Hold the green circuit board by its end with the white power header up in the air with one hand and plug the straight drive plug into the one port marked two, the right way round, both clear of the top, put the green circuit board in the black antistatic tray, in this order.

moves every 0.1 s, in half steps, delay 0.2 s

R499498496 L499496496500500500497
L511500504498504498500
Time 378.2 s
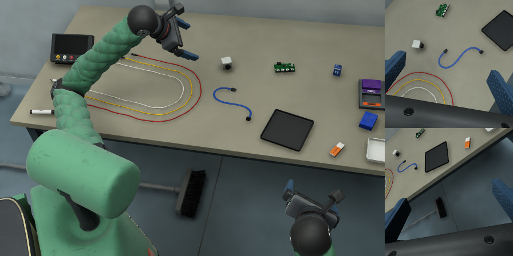C549 R551773420518554582585533460110e554842298 L476755556559572537520531407110e359804557

L532508516494508499494
R498498498 L556518528489514498500
L576524536485518497497
L587530542482520493500
L588532544484520493496
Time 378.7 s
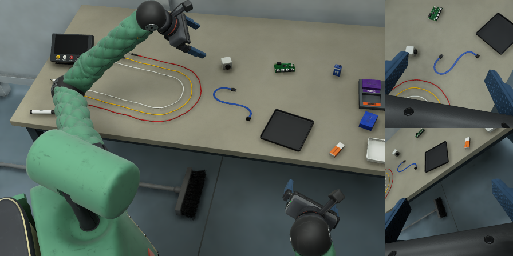C549 R551774420518554582585533459110e554842298 L488759562562574525511523403101e360801558

L588538544486518492500e507462515
L585540543486516490497e509450517
L583542543486514490500e512446518
L582546546488512490497
R500496498 L575546543490510492500
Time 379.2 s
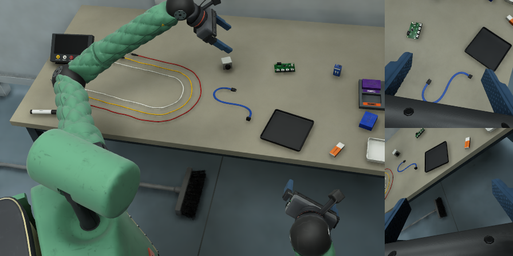C549 R551774420518554582585533459110e554842298 L514771575570572502495508400091e363790563

L571550542490508492500
L560544537492506491497e512370518
Re498500502 L542536531495502493500e502336512
L525526524497500494500e507324503
L526528518497502494500e527336501
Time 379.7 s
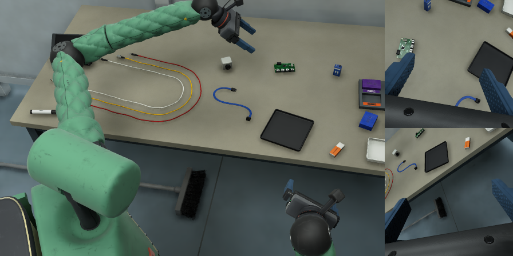C549 R551773421518554582585533460110e554842298 L529783586573568494490501400088e365765567

L527520523499500494497e538364499
L529534523499500496500e555404502
L531540527499500496500e564430504
L534544530497500494497e572446507
L535548532497500494500e575466508
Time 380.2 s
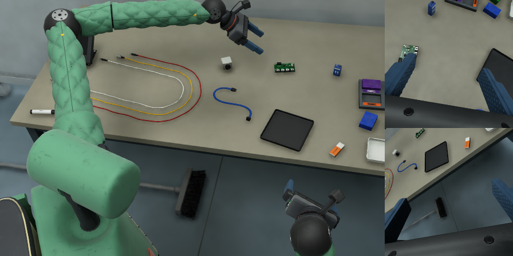C549 R551773420518554582585533459110e554842298 L538793592576565491489499401085e374736567

L535552536e579480509
L536560538499498496496e581496511
L536568542501496494500e583504511
L533574547501496494497e583516511
L530576549501496496500e583526511
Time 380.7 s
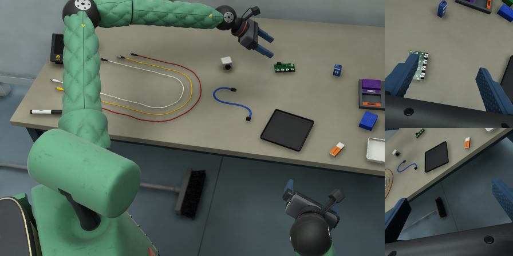C549 R551773420518554582585533459110e554842298 L548809603578561491490498401078e392731569

L528580550503494495497e581538511
L520568539e565540508
L511548528504496497500
L503520514
L498502502
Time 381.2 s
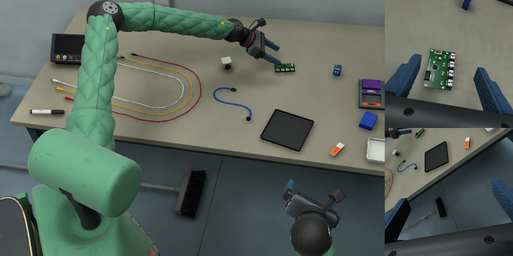C549 R551774421518554582585533459110e554842298 L555829615580559495493500400072e407738571

hold
hold
hold
hold
L497492496
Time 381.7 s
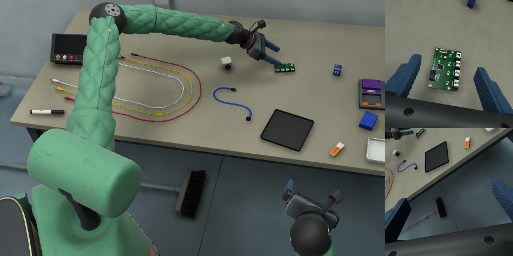C549 R551773420518554582585533459110e554842298 L555830616581559495494500400072e407739571

L497490496
L497490496
L497492496
hold
hold
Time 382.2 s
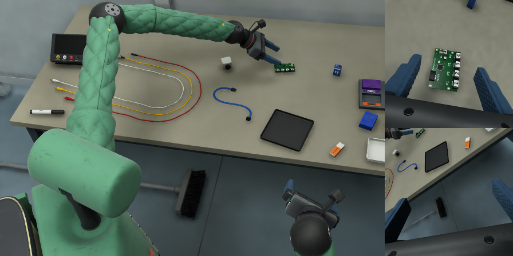C549 R551773421518554582585533460110e554842298 L555829615581559495494500400072e407739571

L499520496500496500500
L503544495500494500500
L503552495500496500500
L502542498e529532503
L498526498e531514500
L497514496e528506499
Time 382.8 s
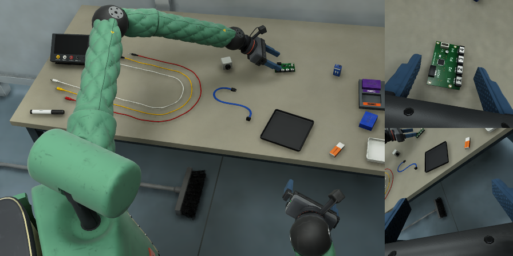C549 R551773421518554582585533459110e554842298 L556838615581559497497500400072e409744572

Le522508500
hold
hold
L498496498
hold
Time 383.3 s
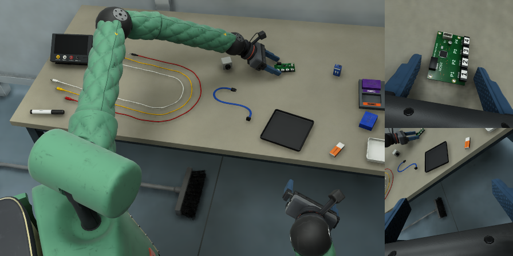C549 R551773420518554582585533460110e554842298 L556842615581559498497500400072e411744572

hold
L499494496
hold
L499494496
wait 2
L498496498
L498498498500500500460
L497498496500500500460e522504500
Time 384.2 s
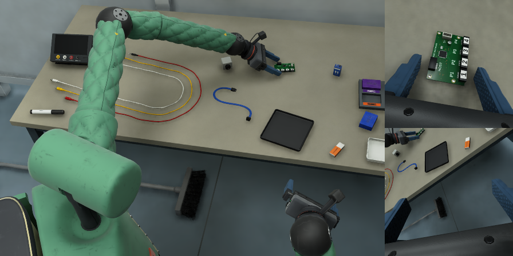C549 R551773421518554582585533460110e554842298 L556842615581559497497500400072e411744572

L497496496500500500460
L499494496500500500460
L498492498500500500490
L495478495500500500490
L490464490500500500490
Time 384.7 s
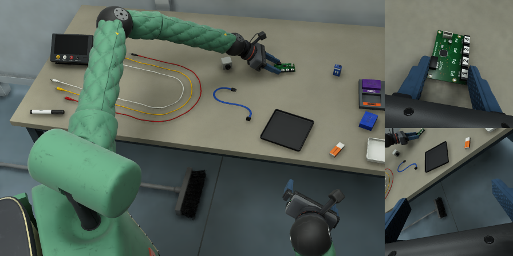C549 R551773421518554582585533460110e554842298 L556842615581559497497500400050e412743572

L482454481502510500500
L470452473502524500500
L456454460500532500500
L444458452498534500500
L432464442500536500500
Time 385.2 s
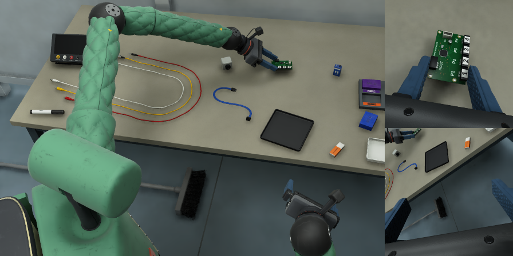C549 R551773420518554582585533460110e554842298 L550833609580559487483501401050e403739571

L425468435500538500500
L417474428500538500500
L411478427498536500500
L411484427498534500500e426550494
L411488427498534500500e415586490
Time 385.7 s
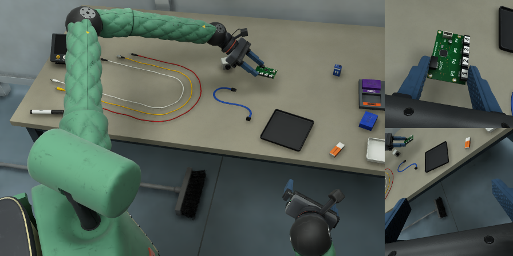C549 R551773420518554582585533460110e554842298 L530826593572559462453501412050e382743570

L411494429500532500500
L408498432500532500500e423620478
L409500430500534500500e438604473
L407506426498536502500
L411510427498536502500
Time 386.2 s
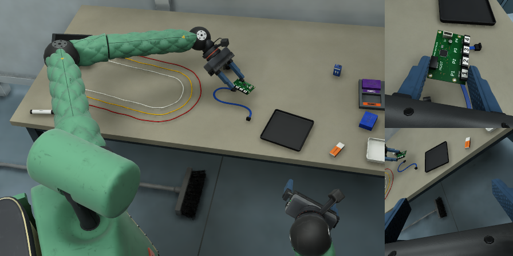C549 R551773421518554582585533460110e554842298 L508826575558559443429501429050e358776563

L414514431498538502500
L423518439500538500500e481522487
L433520448500538500500e493506495
L443522458498536500500e500492502
L460520471498530500500
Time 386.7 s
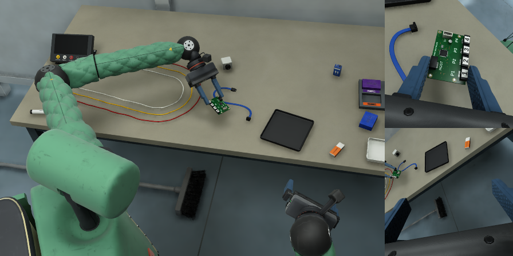C549 R551773421518554582585533460110e554842298 L486831557534559427409501459050e348790557

L472520481500522502500
L483518487500514502500
L490512492
hold
hold
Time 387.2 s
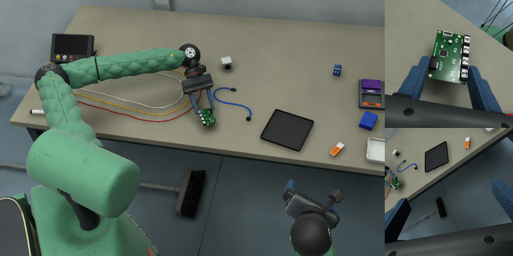C549 R551773421518554582585533460110e554842298 L481836554522559422404500472050e349788557

L498496498
hold
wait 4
L499508496
L497520496502500500500
L497520496
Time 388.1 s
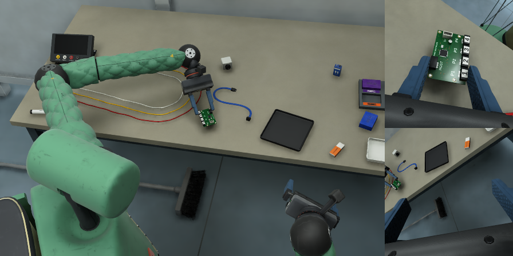C549 R551773420518554582585533459110e554842298 L481837554522559422404500472050e349788558

L497514496
L499510496
L500506498
hold
hold
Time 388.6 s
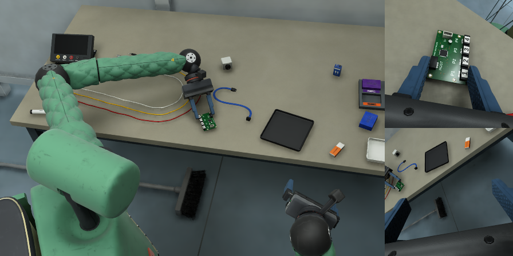C549 R551773421518554582585533460110e554842298 L481842554522559423404500472050e350788558

hold
R498498498 L497496496
R497496505502498500500
R495494519502496500500e506498519
R493494536502494502500e513492528
R487494551504492501500e515490538
R482492568506490501500e519488547
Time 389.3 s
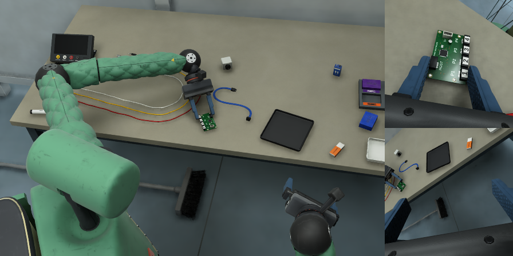C549 R551773424517553583586534461110e555841301 L481842554522559423404500472050e350788558

R475490582507488503500e523482557
R467490596507486503500e527476566
R461492605506484501500e526472572
R451494619506482501500e528466582
R442498625506482499500e529460586
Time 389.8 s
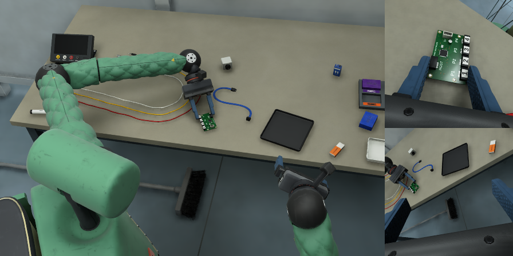C549 R545772446506549587589537473110e562835317 L481842554522559423404500472050e350788558

R433504631506480499500e527454591
R424510635506478497500e526446595 L497494496500500498500e511484506
R417518632505480495500e522440596 Le511484506
R409528631503480493500e519434598
R403540630500480492500e513430603
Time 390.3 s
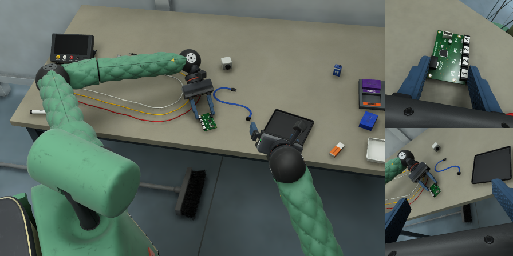C549 R528774481491546589593537490110e569821340 L481842554523559422404501472050e350788558

R405550620500480490500e508428598
R407560609500480490500e505424593
R411570598498482488500e501420591
R419576589497484484500e496422588
R431580576497484484500e491422583
